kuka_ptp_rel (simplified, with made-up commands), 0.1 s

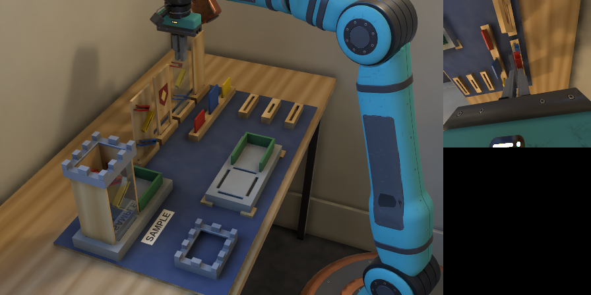R joints 18 13 84 0 83 69, 756 -228 199, 0 0 -100, 100 4 0, 5. Camera 120 890 842, 33 -73 -60, -91 -42 0

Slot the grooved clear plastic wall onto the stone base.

PTP_REL {A1 0.02, A2 -0.02, A3 -0.89, A4 0.00, A5 0.91, A6 -0.02}
GRIP(0.0)
